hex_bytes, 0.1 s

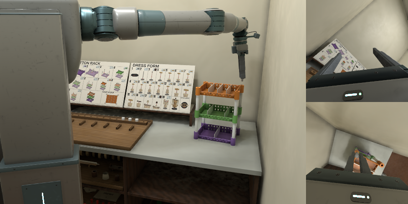R 468 289 1458, 14 99 -2, -11 0 -99, 19. L -585 277 1451, 37 -37 85, 38 -78 -50, 128. Base. Camera 624, 0 28 96, 100 0 0

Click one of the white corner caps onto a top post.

7F9800842800800800FFF800800800800800800000800800800
